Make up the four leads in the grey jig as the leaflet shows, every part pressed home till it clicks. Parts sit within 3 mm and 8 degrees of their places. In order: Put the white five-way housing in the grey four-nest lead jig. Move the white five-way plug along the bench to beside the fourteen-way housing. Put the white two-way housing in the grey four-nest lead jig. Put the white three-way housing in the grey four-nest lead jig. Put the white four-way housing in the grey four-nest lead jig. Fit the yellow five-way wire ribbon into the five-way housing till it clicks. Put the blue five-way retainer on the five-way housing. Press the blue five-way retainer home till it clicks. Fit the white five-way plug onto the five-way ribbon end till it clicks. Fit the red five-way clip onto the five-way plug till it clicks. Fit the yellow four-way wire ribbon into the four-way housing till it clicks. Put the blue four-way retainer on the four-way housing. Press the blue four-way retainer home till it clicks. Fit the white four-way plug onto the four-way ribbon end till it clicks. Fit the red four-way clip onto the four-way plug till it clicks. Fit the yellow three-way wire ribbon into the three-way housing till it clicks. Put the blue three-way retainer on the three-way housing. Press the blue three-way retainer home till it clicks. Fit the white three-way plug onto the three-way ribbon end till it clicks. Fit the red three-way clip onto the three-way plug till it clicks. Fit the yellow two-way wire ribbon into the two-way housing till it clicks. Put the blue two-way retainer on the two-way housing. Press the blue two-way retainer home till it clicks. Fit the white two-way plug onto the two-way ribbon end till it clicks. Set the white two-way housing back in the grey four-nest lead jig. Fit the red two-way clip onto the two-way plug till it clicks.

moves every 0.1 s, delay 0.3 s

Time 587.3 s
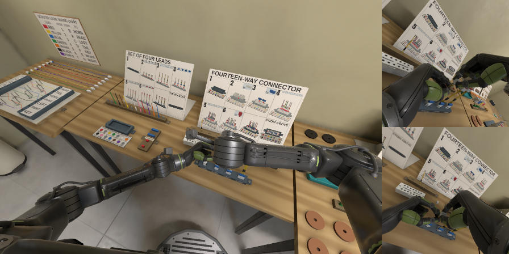C548 R525619327496599510543493590000t515538624i516557625m507544564r490542557l478541552e592582292 L524629329596506472472501404000t515460624i523448625m506447625r490457556l478458551e410612279 E506549

hold
R501500499501500501500
R502500498 L501499499
R502500498501500501500
L501499498
R500499499500500501500
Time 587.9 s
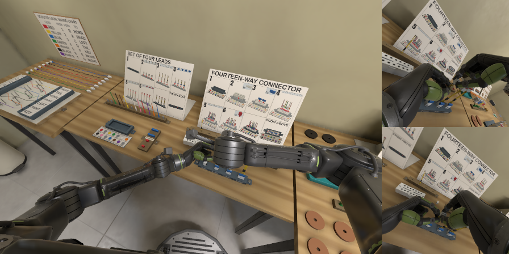C548 R525619327495599510543493590000t515538624i516556625m507544564r490542557l478541552e592582291 L524629329596506472472501404000t515460624i523448625m506447625r490457556l478458551e410612279 E506549

R500499499
hold
hold
hold
hold
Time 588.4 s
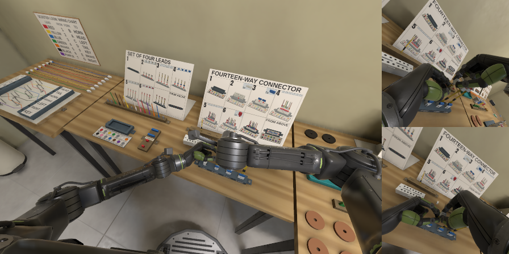C548 R525619327494599511544493590000t515538624i516556625m507544564r490542557l478541552e593582290 L525629329596506472472501404000t515460624i523448625m506447625r490457556l478458551e410613279 E506549

R500500499
R500501499t502511496i502490497
R500503499t502514495i502488496l500500499
Ri502487495m500501499r500501499
Ri502486495
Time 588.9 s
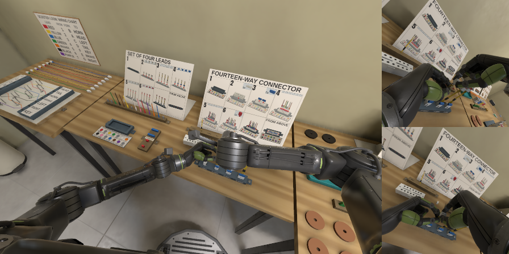C548 R525619327494599511544493590000t515538624i516556625m507544564r490542557l478541552e593582290 L525629329596506472472501404000t515460624i523448625m506447625r490457556l478458551e410613279 E506549

hold
hold
R500502498t502520492i503480492
R500504498t503521491i504479490
Rt503522491i504478490
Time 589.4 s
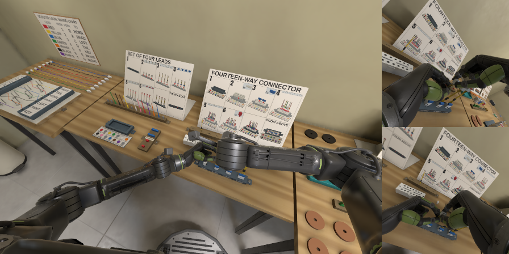C548 R525619327494599511544493590000t515539624i516556626m507545563r490543556l478541551e593583290 L525629329596506472472501404000t515460624i523448625m506448625r490457556l478458551e410613279 E506549

Rt503521491
Lt502486495i499507498m500507496
hold
hold
hold
